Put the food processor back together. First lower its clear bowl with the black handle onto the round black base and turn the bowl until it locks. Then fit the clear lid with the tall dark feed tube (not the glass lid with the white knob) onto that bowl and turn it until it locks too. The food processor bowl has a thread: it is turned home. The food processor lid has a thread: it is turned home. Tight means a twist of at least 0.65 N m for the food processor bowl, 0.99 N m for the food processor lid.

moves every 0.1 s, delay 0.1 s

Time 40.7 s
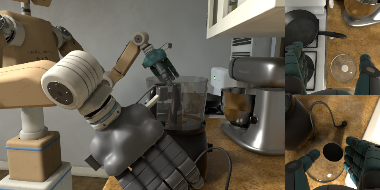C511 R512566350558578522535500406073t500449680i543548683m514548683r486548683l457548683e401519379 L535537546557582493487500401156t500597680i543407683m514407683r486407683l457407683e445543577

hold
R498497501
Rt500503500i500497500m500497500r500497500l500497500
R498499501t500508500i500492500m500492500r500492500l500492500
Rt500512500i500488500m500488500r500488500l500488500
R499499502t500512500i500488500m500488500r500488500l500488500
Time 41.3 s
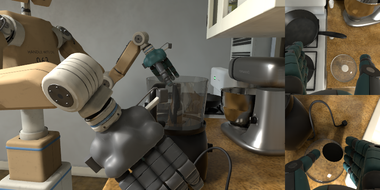C511 R512567350558578521534500406069t500451680i543545684m514545684r486545684l457545684e401519379 L535537546557582493487500401156t500597680i543407683m514407683r486407683l457407683e445543577

Rt500512500i500488500m500488500r500488500l500488500
Rt500512500i500488500m500488500r500488500l500488500
Rt500512500i500489500m500489500r500493500l500489500
Rt500505498i500499499m500499499r500499499l500499499
Rt500515495i500496498m500497498r500497498l500496498
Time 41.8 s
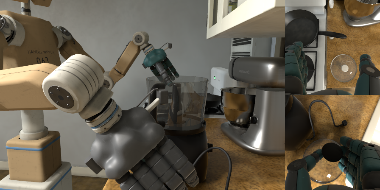C511 R512567350558578521534500406042t500462681i543530684m514530684r486530684l457530684e401520379 L535537546557582493487500401156t500597680i543407683m514407683r486407683l457407683e445543577

R498498502t500525491i500492497m500493497r500493497l500492497
Rt500526491i500490497m500490497r500490497l500490497
Rt500526491i500488497m500488497r500488497l500488497
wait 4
R498497501
hold
hold
R498485499500497500500
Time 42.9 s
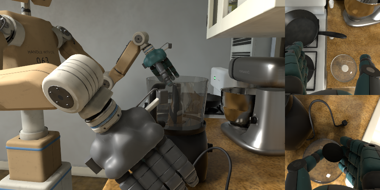C511 R512567350558578521535500406041t500465680i543531683m514531684r486531684l457531683e401520379 L535537546557582493487500401156t500597680i543407683m514407683r486407683l457407683e445543577

R497472497500495500500
R497458492500494500500 L499498502
R495451488500495500500
R494444484
R493446484
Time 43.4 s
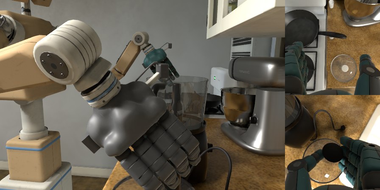C511 R511552346557578526542500409041t500465680i543531684m514531684r486531684l457531683e405510377 L535537546557582493487500401156t500597680i543407683m514407683r486407683l457407683e445542577

R494445486
R495444490500502501500
R496442495
R497442500500502500500
R498442503500502499500
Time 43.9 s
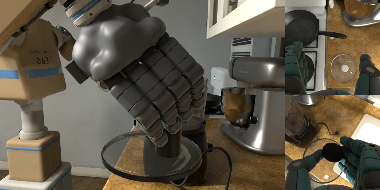C511 R510523338556579525541500409041t500465680i543531684m514531684r486531684l457531683e411492375 L535537546557582493487500401156t500597680i543407683m514407683r486407683l457407683e445542577

R498443507499502499500
R500444514
R504450522500499499500
R510463534500495499500
R515477546500491500500
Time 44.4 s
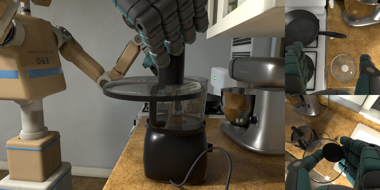C511 R511494343557578524539500408041t500465680i543531684m514531684r486531684l457531683e415477377 L535537546557582493487500401156t500597680i543407683m514407683r486407683l457407683e445542577

R518492551500489501500
R518500552501488501500
R517504552501488500500
R516504553501489499500
R516503554501492499500
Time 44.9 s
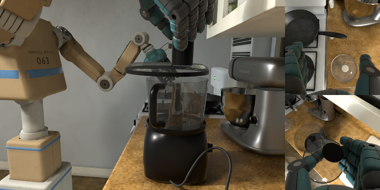C511 R521490369551579535556500417040t500465680i543531684m514531684r486531684l457531683e425479384 L535537546557582493487500401156t500597680i543407683m514407683r486407683l457407683e445542577

R516500553500495499500
R515500549
R513501544501500500500
R509501532501501500500
R505500520501501500500
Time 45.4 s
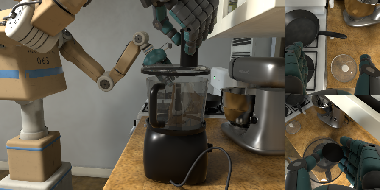C511 R529492396548579538563499422040t500465680i543531684m514531684r486531684l457531683e432488392 L535537546557582493487500401156t500597680i543407683m514407683r486407683l457407683e445543577

R500499509
hold
hold
hold
R500503504498500500500
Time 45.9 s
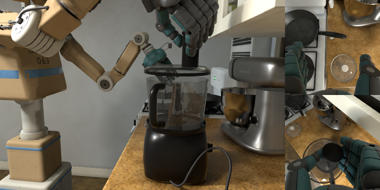C511 R531493401549578538562500421040t500465680i543531684m514531684r486531684l457531683e433489393 L535537546557582493487500401156t500597680i543407683m514407683r486407683l457407683e445543577

R500508506497500500500
R500509505498500500500
R499506502
R498505501
R497505501500502500500
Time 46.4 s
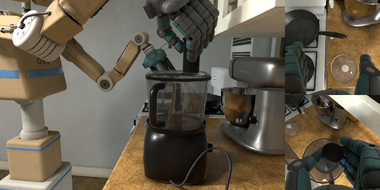C511 R532497402549580536562498422040t500465680i543531684m514531684r486531684l457531683e433493394 L535537546557582493487500401156t500597680i543407683m514407683r486407683l457407683e445543577

R497504501500508500500
R497506500500515501500t500524492m500487496r500487496
R496507500500518501500
R496509500500519501500
R496510500500519501500
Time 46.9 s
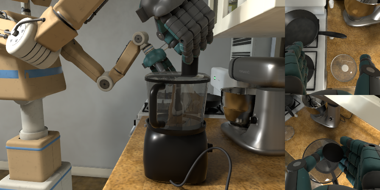C511 R530498401555579527547497412040t500465679i543531684m514531684r486532684l457531684e430498392 L535537546557582493487500401156t500597680i543407683m514407683r486407683l457407683e445542577

R496511501501518501500t500525492m500488497r500488497
R497511501501516502500
R498510501501513502500
R499510501501509502500
hold
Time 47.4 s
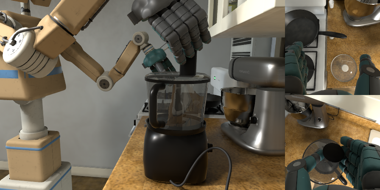C511 R529498400561579510521496402040t500466679i543532684m514532684r486532684l457532684e429503392 L535537546557582493487500401156t500597680i543407683m514407683r486407683l457407683e445542577

hold
R497510501502510502500
R495511500502518502500
R494511501502521502500
R495511501502521502500
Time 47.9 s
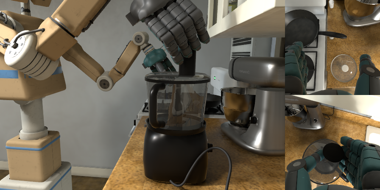C511 R528498400562578503509496401040t500466678i543532684m514532684r486533684l457532684e429505393 L535537546557582493487500401156t500597680i543407683m514407683r486407683l457407683e445542577

R496511501502518502500
R497511501502515502500
R497510500
hold
R497510498502506502500
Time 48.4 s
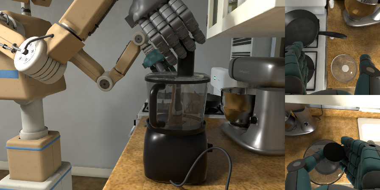C511 R527498400561578489487496401040t500468677i543534684m514534684r486534684l457534684e432508398 L535537547557582493487500401156t500597680i543407683m514407683r486407683l457407683e445542577

hold
hold
R498502500501503501500
R498495502500501500500
R498494502
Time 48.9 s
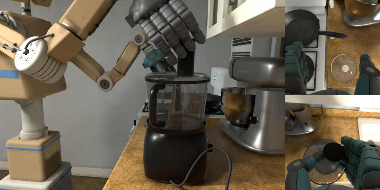C511 R527498400561579490489496401040t500468678i543534684m514534684r486534684l457534684e432507398 L535537546557582493487500401156t500597680i543407683m514407683r486407683l457407683e445542577

R498494502
R498494502500503499500
hold
Rt500517496i500490497m500490497r500490497l500490497
R499496502500502499500t500506499i500496499m500496499r500497499l500496499
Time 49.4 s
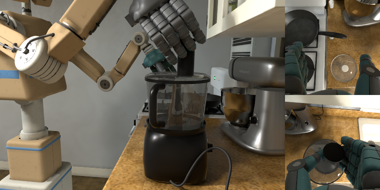C511 R527498400561579490489496401040t500468678i543534684m514534684r486534684l457534684e432507397 L535537546557582493487500401156t500597680i543407683m514407683r486407683l457407683e445543577

R499498502500501500500t500499500i500501500m500501500r500501500l500501500
Rt500499500i500501500m500501500r500501500l500501500
Rt500498500i500502500m500502500r500502500l500502500
Rt500498500i500502500m500502500r500502500l500502500
R497497502t500494500i500506499m500506499r500506499l500506499
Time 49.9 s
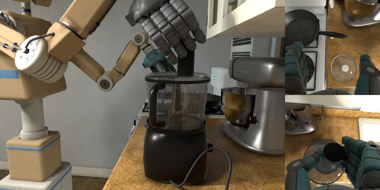C511 R527498400560579490489496401045t500465678i543537685m514537685r486537685l457537685e432507398 L535537546557582493487500401156t500597680i543407683m514407683r486407683l457407683e445542577

R493491502499500499500t500485501i500510499m500512499r500512499l500510499
R489483503499500498500t500480502i500514499m500517499r500516499l500514499
R483476504499500497500t500478502i500516500m500517500r500516500l500516500
R478472504499500496500t500483501i500513500m500513500r500513500l500513500
R470475506500500495500
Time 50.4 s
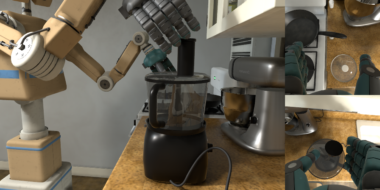C511 R522490401563577489489495401081t500447680i543554684m514554684r486554684l457554684e431505395 L535537546557582493487500401156t500597680i543407683m514407683r486407683l457407683e445542577

R463479507500500495500
R460482507499500496500
R462485507500499497500
R470489507500499498500
R480493505500500498500
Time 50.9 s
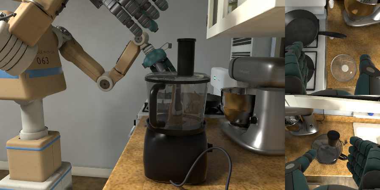C511 R503480404570570488488495401094t500439680i543559684m514559684r486559684l457559684e419500382 L535537546557582493487500401156t500597680i543407683m514407683r486407683l457407683e445542577

R490496503
hold
hold
hold
hold
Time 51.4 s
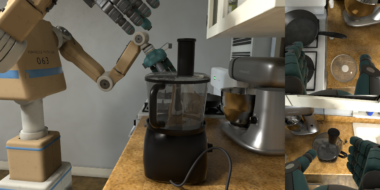C511 R500480405571569488488495401094t500439680i543559684m514559684r486559684l457559684e415498379 L535537546557582493487500401156t500597680i543407683m514407683r486407683l457407683e445542577

hold
hold
hold
hold
hold
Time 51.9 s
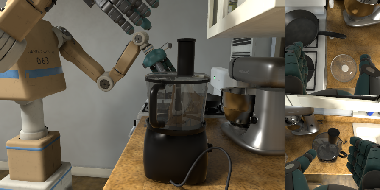C511 R499479405571570488488495401094t500439680i543559684m514559684r486559684l457559684e415498379 L535537546557582493487500401156t500597680i543407683m514407683r486407683l457407683e445542577

hold
hold
hold
hold
hold
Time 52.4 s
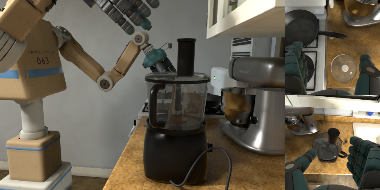C511 R499479405571570488488495401094t500439680i543559684m514559684r486559684l457559684e415498379 L535537546557582493487500401156t500597680i543407683m514407683r486407683l457407683e445542577

done
